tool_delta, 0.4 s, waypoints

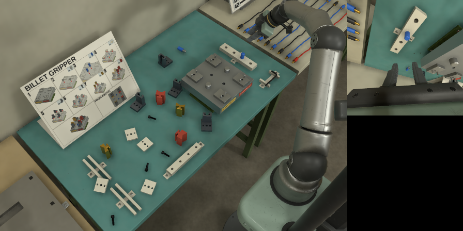R 340 1085 1173, -52 83 19, -19 11 -98, 32. Base. Camera 1251, 0 82 57, 100 0 0

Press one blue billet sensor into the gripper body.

R513502533485556485500 B500500500
